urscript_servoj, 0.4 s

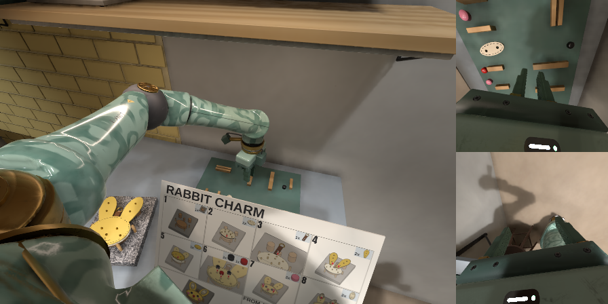R joints -5 24 21 126 157 141 4, 334 -397 83, 21 1 -98, -83 -52 -18, 91. L joints 85 42 -106 72 113 -79 -31, 538 315 67, -1 -1 -100, 100 9 -1, 21. Torso joints 379. Base. Head 40 41. Camera 116 55 604, 57 48 -66, 64 -77 0
servoj([-0.0807, 0.4271, 0.3587, 2.2019, 2.7476, 2.4527, 0.0622]) # right
rq_move(45) # right
servoj([1.4911, 0.7296, -1.8429, 1.2597, 1.9704, -1.3854, -0.5392]) # left
rq_move(207) # left
set_torso([0.379])
set_base([0.000, 0.000, 0.0000])
set_head([0.6990, 0.7207])

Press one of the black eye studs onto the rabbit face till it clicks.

servoj([-0.0815, 0.4272, 0.3583, 2.2039, 2.7470, 2.4535, 0.0630]) # right
servoj([1.4911, 0.7312, -1.8428, 1.2614, 1.9699, -1.3846, -0.5394]) # left
set_base([0.043, -0.057, -0.0149])
set_head([0.6960, 0.7207])
